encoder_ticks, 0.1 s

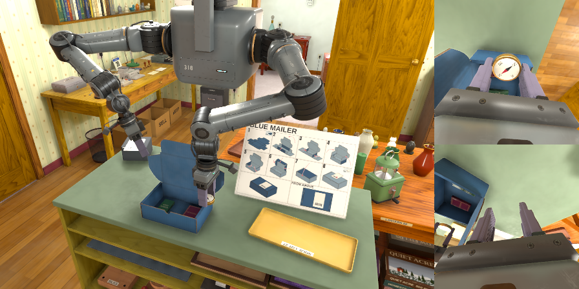R joints 84 68 -113 137 -55 -9 17, 261 -199 167, -8 34 -94, -72 -67 -18, 46. L joints 80 29 -108 110 -71 -16 76, 378 119 113, 0 0 -100, 100 -6 0, 49. Torso joints 753. Base. Camera 1139 438 763, -82 -31 -47, -35 94 1
3004,2820,759,3609,1425,1946,2241,46,2956,2382,823,3299,1236,1865,2911,49,753,0,0,2048

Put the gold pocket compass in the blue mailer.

3002,2820,758,3608,1428,1945,2239,46,2972,2271,805,3242,1246,1892,3001,46,755,0,0,2048
